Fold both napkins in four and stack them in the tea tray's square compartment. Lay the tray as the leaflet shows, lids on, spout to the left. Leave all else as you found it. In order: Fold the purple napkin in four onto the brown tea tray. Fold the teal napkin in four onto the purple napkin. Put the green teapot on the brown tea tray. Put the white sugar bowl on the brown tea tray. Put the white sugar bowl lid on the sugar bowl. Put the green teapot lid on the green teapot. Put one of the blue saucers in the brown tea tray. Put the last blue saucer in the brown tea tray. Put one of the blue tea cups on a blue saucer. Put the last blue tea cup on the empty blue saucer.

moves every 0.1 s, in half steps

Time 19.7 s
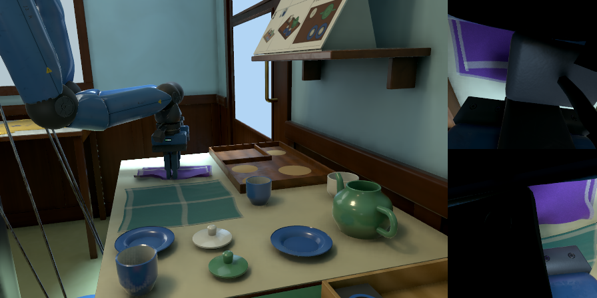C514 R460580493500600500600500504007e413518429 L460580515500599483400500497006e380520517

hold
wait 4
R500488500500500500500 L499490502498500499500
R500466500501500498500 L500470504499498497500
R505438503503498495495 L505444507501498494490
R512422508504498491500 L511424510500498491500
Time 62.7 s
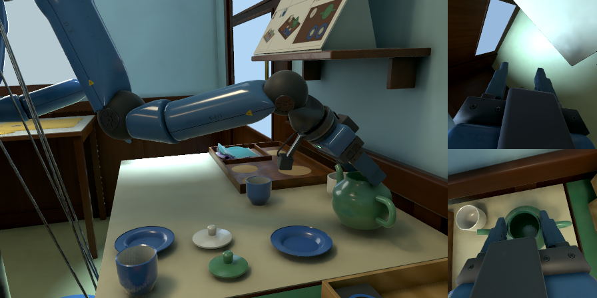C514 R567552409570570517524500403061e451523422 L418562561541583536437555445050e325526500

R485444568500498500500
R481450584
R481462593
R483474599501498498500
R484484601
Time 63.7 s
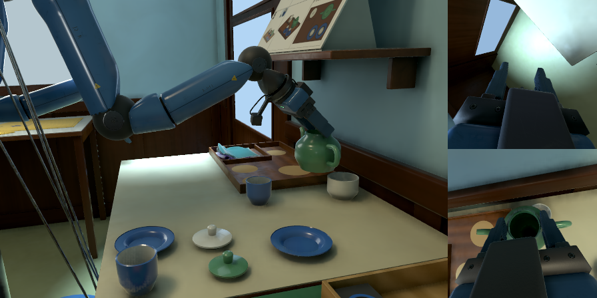C514 R558542460570569518526500403061e443526436 L418562561541583536437555445050e325525500

R484516601502498501500
R485516599502498501500
R485518599
R485522595500498500500
R487522587
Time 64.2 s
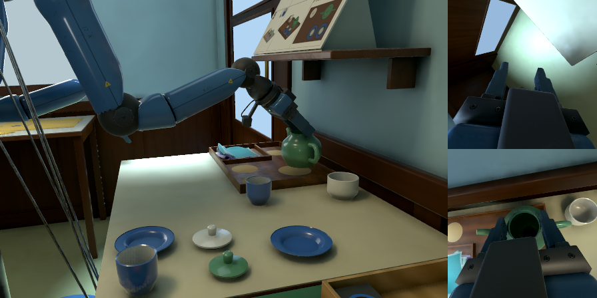C514 R554548488569570519527500404061e443525443 L418562561541583536437555445050e325525500

R489520568
R491520547
R494518526
R497516510500498500500
R499516502
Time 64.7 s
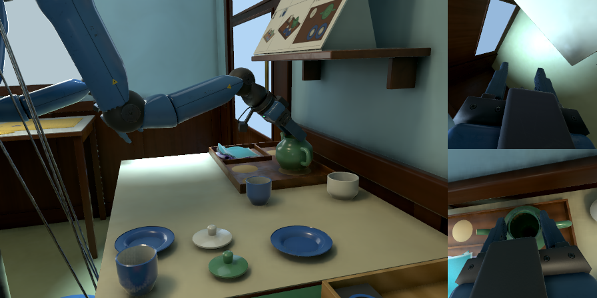C514 R553554500569570520527500404061e444524447 L418562561541583536437555445050e325525500

R498516499
R498508499
hold
hold
R498500499500500500517
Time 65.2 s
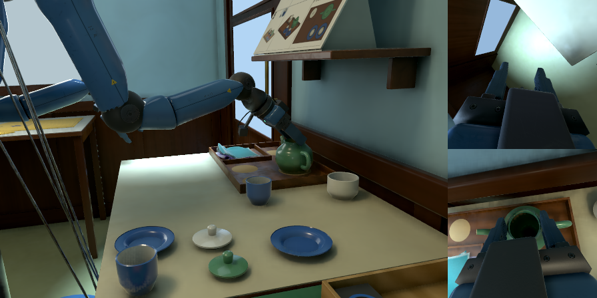C514 R553556499569569520528500404061e444524447 L418562561541583536437555445050e325525500

hold
hold
hold
hold
hold
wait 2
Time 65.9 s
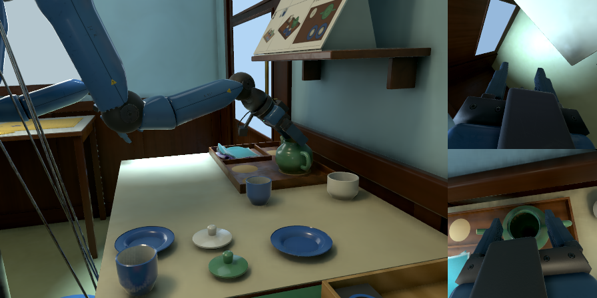C514 R553556499569569520528500404078e444524447 L418562561541583536437555445050e325525500

R488488497
R478476494
R477476493
R479480488499500502516
R480476473500502504500
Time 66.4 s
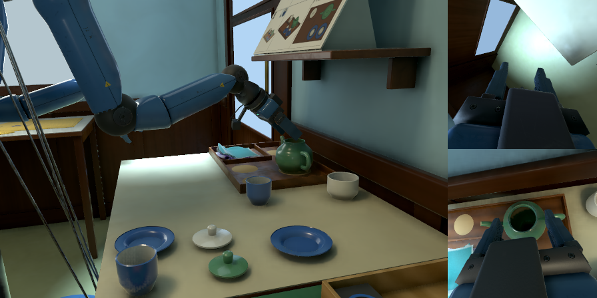C514 R547550497569570520528500404078e440525445 L418562561541583536437555445050e325525500

R482476451499502506500
R492484425498502508500
R503492406498502508500
R516502399498502508500
R528512400497502507500
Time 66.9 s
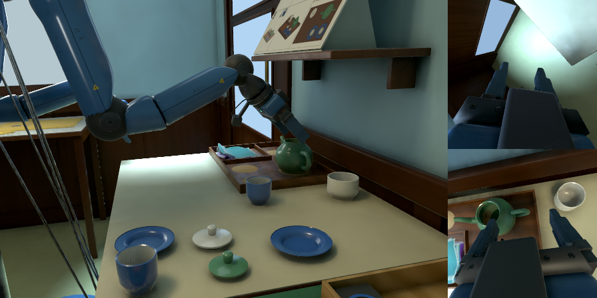C514 R548548474564575518526501403094e438527439 L418562561541583536437555445050e325525500

R537524405497502507500
R541530411497502507500
R545538417497502507500
R547544425499502506500
R542542445499502506500
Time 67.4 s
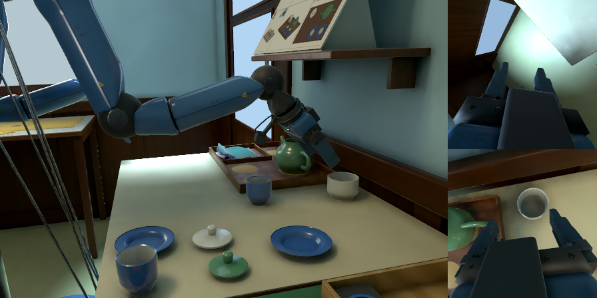C514 R560558451559580515525501403094e446525435 L418562561541583536437555445050e325525500

R534536466497502505500
R524528483
R513518495
R504506500
R500502500
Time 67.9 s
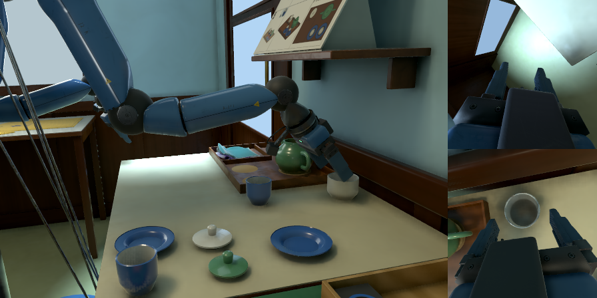C514 R565564448557581514524500403094e452523434 L418562561541583536437555445050e325525500

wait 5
R500498500
hold
hold
hold
R510514503
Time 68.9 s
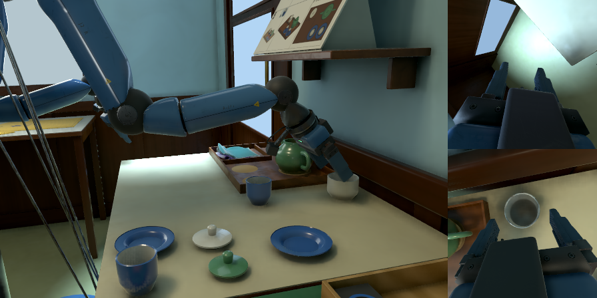C514 R565564448557581514524500403094e452523434 L418562561541583536437555445050e325525500

R520528505
R523536507
R526536506500500500460
R522532506500500500460
R515522505500500500460
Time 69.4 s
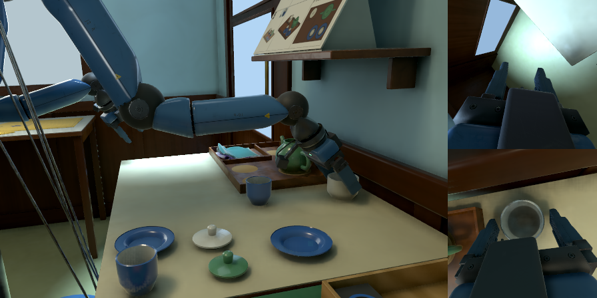C514 R571573450557581514524500403094e458520435 L418562561541583536437555445050e325525500

R508512502
hold
R498498499500500500460
R497500501500500500460
R500500500500500500490
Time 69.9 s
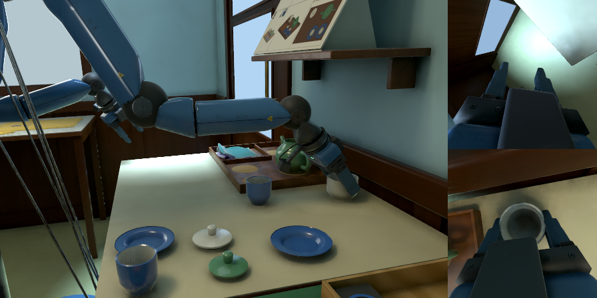C514 R572575450557581514524500403070e459519435 L418562561541583536437555445050e325525500

R500500500500500500490
R500500500500500500490
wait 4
R500488500
R496476503
R489464508500498500500
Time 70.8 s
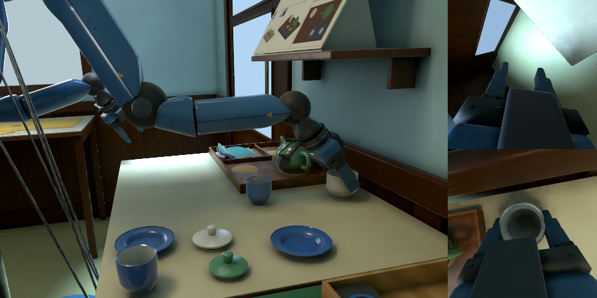C514 R571571450557581514524500403070e459519435 L418562561541583536437555445050e325525500

R478456514500496500500
R460444527500494500500
R443436544500492500500
R434436557500490500500
R433444565500490500500
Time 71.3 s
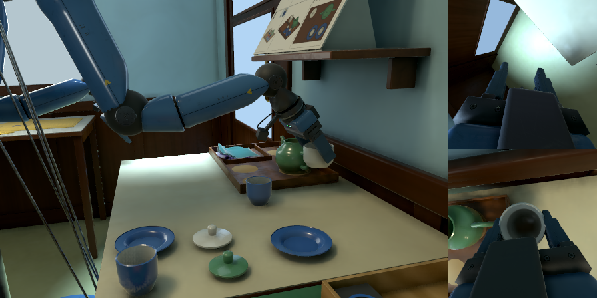C514 R558556461556581518531500405070e449524437 L418562561541583536437555445050e325525500

R433454574500492500500
R434462581502492501500
R439472588502492501500
R443482595500492500500
R447488599500492500500
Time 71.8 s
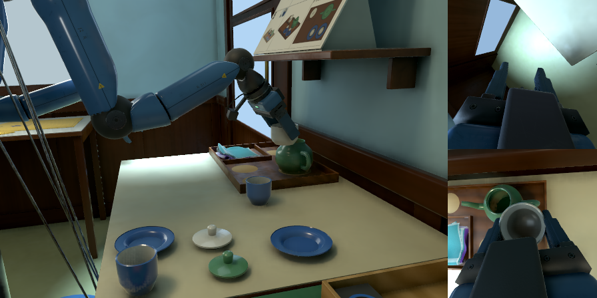C514 R541548485555581522538499407070e440526441 L418562561541583536437555445050e325525500

R453496602502492501500
R463502604502494501500
R470506608500494500500
R479512608500492500500
R488516607500492500500
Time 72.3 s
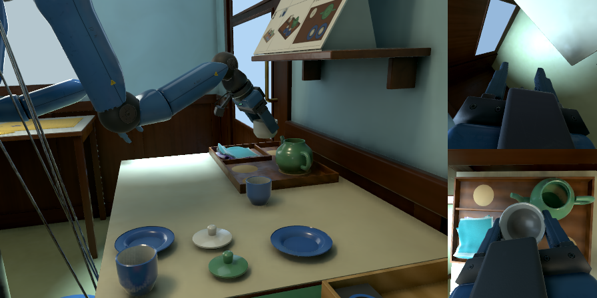C514 R532550514553581525543500410070e441524449 L418562561541583536437555445050e325525500

R501520607502492501500
R515522607502492501500
R528528603500490500500
R538532596500490500500
R541538584503490499500
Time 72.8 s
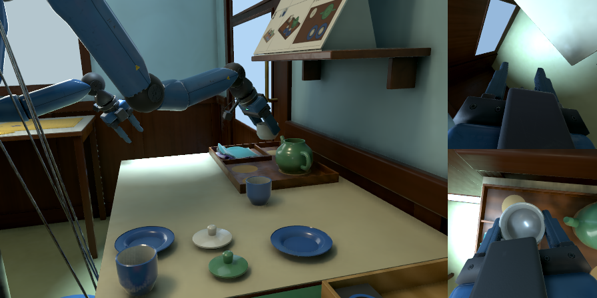C514 R539558542551581529550500414070e452515466 L418562561541583536437555445050e325525500

R543544572503490499500
R535546551500492500500
R524544529500494500500
R512536512
R505526503500498500500
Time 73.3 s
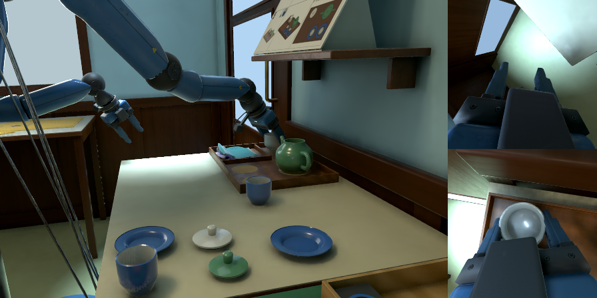C514 R545570553549581532555500417070e462503477 L418562561541583536437555445050e325525500

R501522498
R501518498
R501512498
hold
hold
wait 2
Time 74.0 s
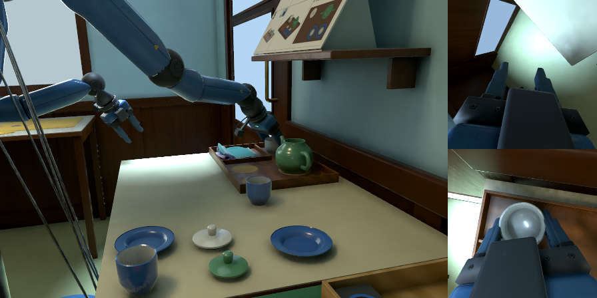C514 R545573552549581532555500417070e464501479 L418562561541583536437555445050e325525500

R498498499500500500518
hold
R500500500
hold
hold
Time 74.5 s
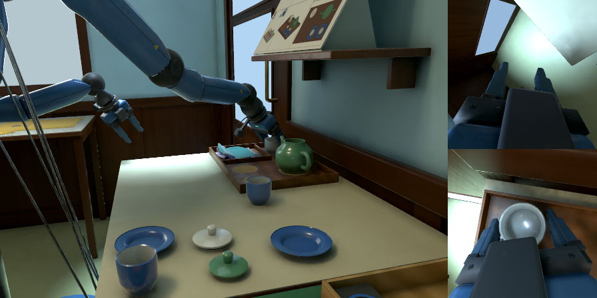C514 R545573552549581532555500417088e464501479 L418562561541583536437555445050e325525500

hold
hold
hold
R492486494
R484470488
R478464485
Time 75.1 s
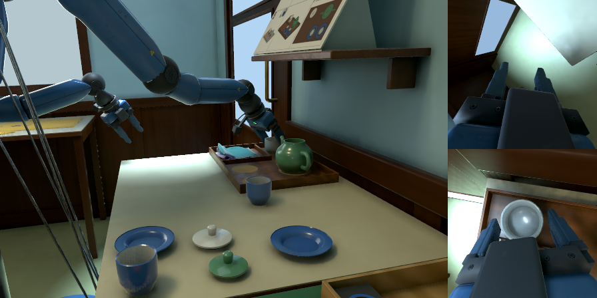C514 R543569551549581532555500417088e461505476 L418562561541583536437555445050e325525500

R477464484501504498500
R478470481501510498500
R483474476499514497500
R477470460497524496500
R468464442497532496460
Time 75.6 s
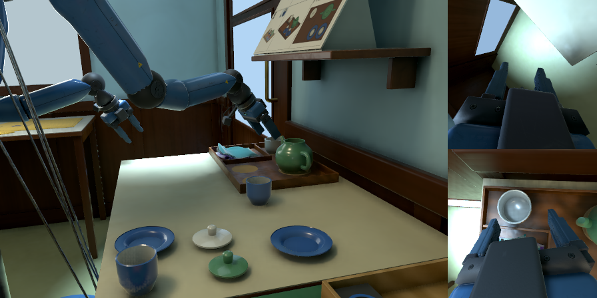C514 R537560542555580524542498409088e452513470 L418562561541583536437555445050e325525500

R463464429497534496460
R464468423496536494460
R464474418496536494462
R465478416495536496500
R467484413495538496500
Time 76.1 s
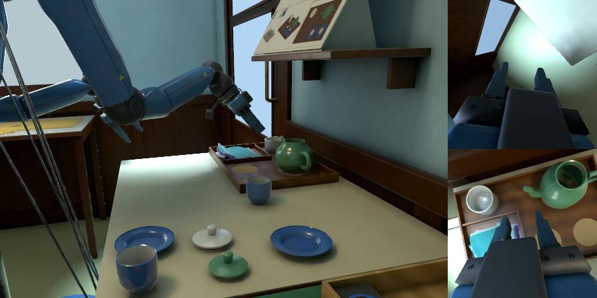C514 R527552521563578502510494401046e441522460 L418562561541583536437555445050e325525500

R467486408498538495500
R466488406498536495500
R467492404495536496500
R468496402495536496500
R468500400495538496500
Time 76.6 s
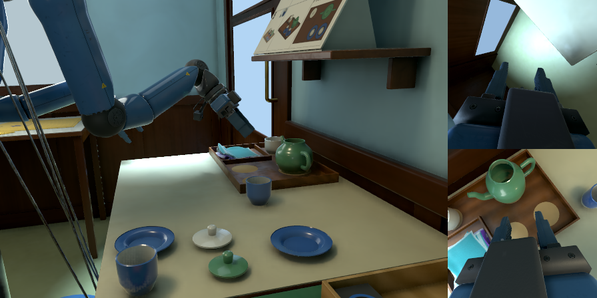C514 R517550494563574479476493403046e432527448 L418562561541583536437555445050e325525500

R468502400495538496500
R468506400496536494500
R469508398496536494500
R470510397495536496500
R471512399495536496500
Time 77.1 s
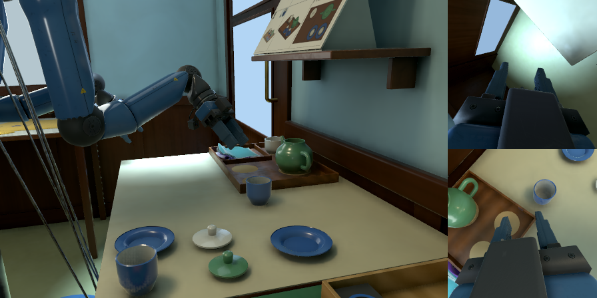C514 R509552467556571456445492417046e423529437 L418562561541583536437555445050e325525500

R470514401495538496500
R471514404496538494500
R473516405496536494500
R475516405497536496500
R474518407497536496500
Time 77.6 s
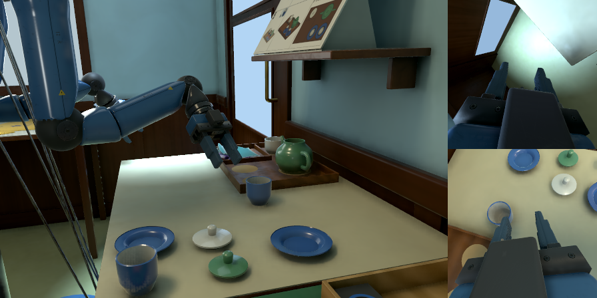C514 R501556440540567438419494441046e415529430 L418562561541583536437555445050e325525500

R474520412496536494500
R478520413496536494500
R479520414495534496500
R478522418495534496500
R480526422498534495500
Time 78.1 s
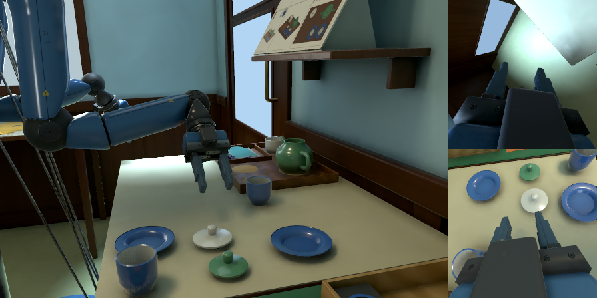C514 R495562416520563425404497472046e410529428 L418562561541583536437555445050e325525500

R486526429498532495500
R490522448497524496500
R494516466496516498500
R498514472498514499500
R499516475499512497500
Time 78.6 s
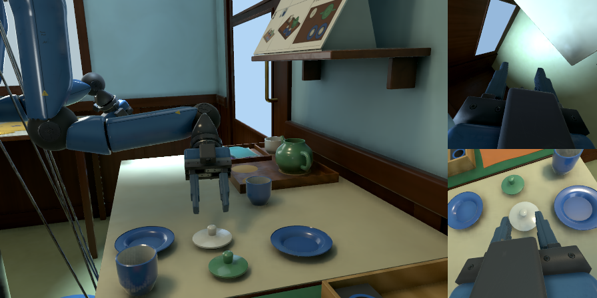C514 R493567404506562422400499491046e411529430 L418562561541583536437555445050e325525500

R500510487499508497500
R500502496
hold
hold
R500506491
R501514480
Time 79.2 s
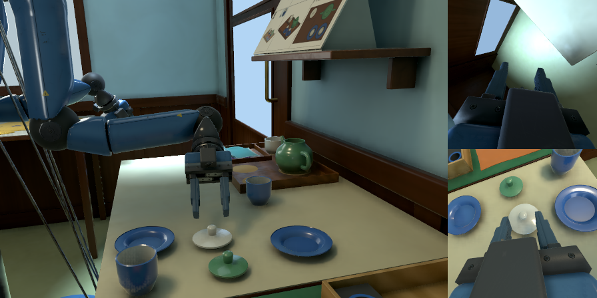C514 R493569402505561421400500494046e412529430 L418562561541583536437555445050e325525500

R501518476
R501518476502500501460
R502516479500500500460
R502512483500500500460
R500506491
